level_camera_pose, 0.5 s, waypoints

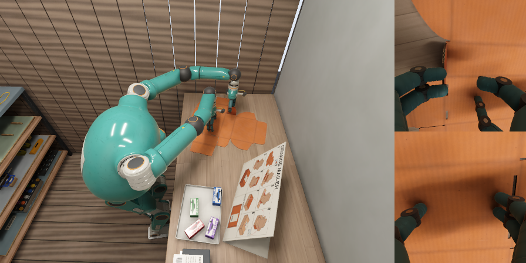R 90 1009 950, 12 99 -6, -30 -2 -96, 94, tips 0 -56 146, 12 55 147, -12 55 147. L 208 961 1033, 0 99 -15, -27 -15 -95, 35, tips 0 29 130, 12 -24 128, -12 -22 127. Base. Camera 1030, -1 75 66, 100 1 0
R522752488512599494470498404094t500500500i500500500m500500500 L552740508500599485473485405035t500500500i500500500m500500500 B500500500

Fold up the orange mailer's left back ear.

R523755488512599496471499404094t500501500i500499500m500502500 L549749497499599484473484405039i500495503m500497503
